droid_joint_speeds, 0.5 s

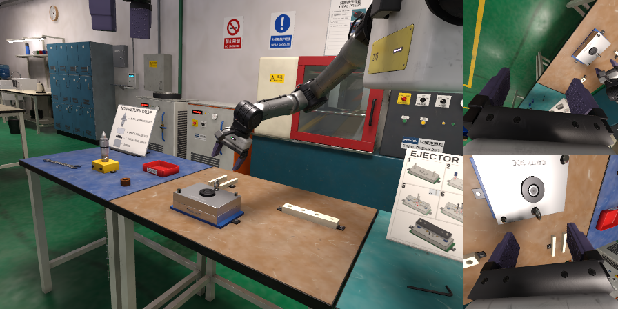R joints 30 55 -60 115 31 -73 165, 448 -298 184, 39 -7 -92, 88 -28 39, 80. L joints 106 31 -99 91 -77 86 54, 568 132 522, 4 -5 -100, -8 -100 4, 94. Torso joints 543. Base. Camera 289 629 439, 15 -96 -24, -98 -16 6

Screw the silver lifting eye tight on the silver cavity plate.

[-0.31, 0.03, 0.22, 0.25, -0.49, -0.01, 0.13, 0.00, 0.00, 0.00, 0.00, 0.00, 0.00, 0.00, 0.00, 0.00, 0.001, 0.000, 0.000, 0.000]
